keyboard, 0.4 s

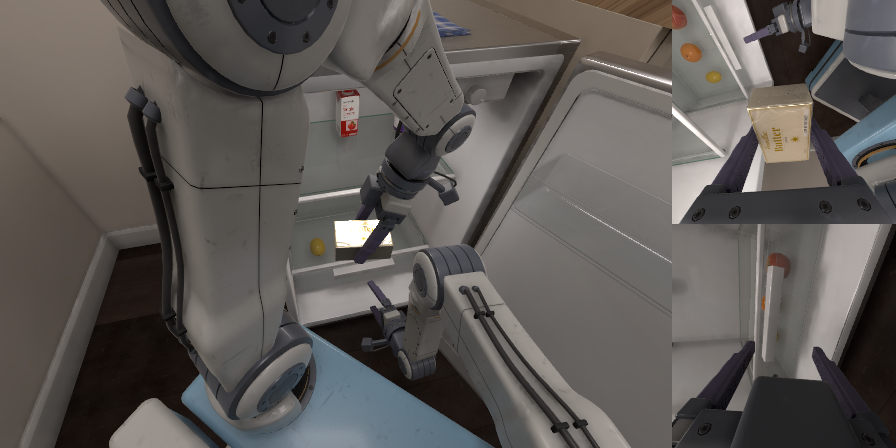R 108 785 426, -28 42 86, 13 91 -40, 80. L 41 412 335, -34 94 0, 5 2 -100, 62. Camera 993, 0 74 67, 100 0 0

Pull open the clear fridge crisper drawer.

R> f14 L> f15 x10
